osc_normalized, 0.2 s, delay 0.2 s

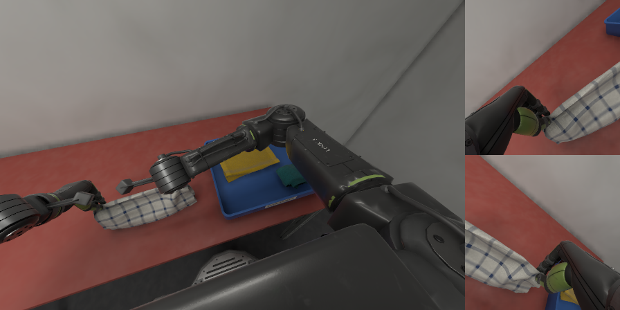R 397 69 129, -2 1 -100, 100 2 -2, 0, tips 13 37 124, 19 50 126, 5 52 127, -12 47 121, -28 49 109. L 392 316 131, -1 1 -100, -100 -1 1, 0, tips 16 -39 125, 22 -52 126, 3 -48 125, -12 -47 122, -27 -49 109. Base. Camera 94 -19 608, 59 -19 -78, -30 -96 0

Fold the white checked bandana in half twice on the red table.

[0.161, -0.001, -0.057, 0.000, 0.000, 0.000, 1.00, 0.000, 0.000, 0.000, 0.000, 0.000, 0.000, 0.000, 0.000, 0.000, 0.000, 0.000, 0.000, 0.000, 0.000, 0.000, 0.163, 0.004, -0.055, 0.000, 0.000, 0.000, 1.00, 0.000, 0.000, 0.000, 0.000, 0.000, 0.000, 0.000, 0.000, 0.000, 0.000, 0.000, 0.000, 0.000, 0.000, 0.000, 0.000, 0.000, 0.000]
